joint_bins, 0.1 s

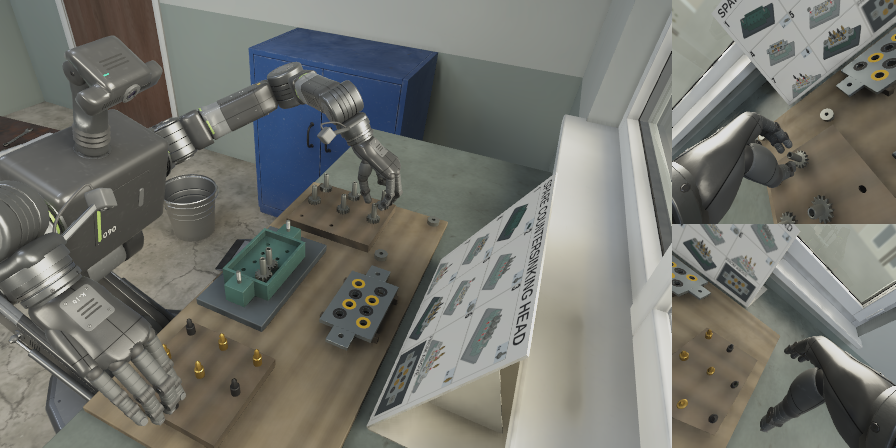R joints 143 63 -89 95 -91 90 -148, 550 -353 166, 0 0 -100, 100 -1 0, 96, tips 15 -12 123, 21 106 124, 4 106 125, -13 107 122, -28 104 102. L joints 137 48 -101 91 85 -74 43, 632 247 86, 0 0 -100, -100 3 0, 19, tips 15 -30 124, 24 -64 125, 6 -64 126, -10 -40 66, -21 -39 59. Torso joints 107. Base. Camera 875 -550 633, -31 74 -60, 91 42 5

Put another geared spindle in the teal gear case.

128 128 128 128 128 128 128 255 128 128 128 128 128 128 128 128 128 128 128 128 128 128 128 127 129 128 129 127 129 129 51 128 128 128 128 128 128 128 128 128 128 128 128 128 128 128 128 128 128 128
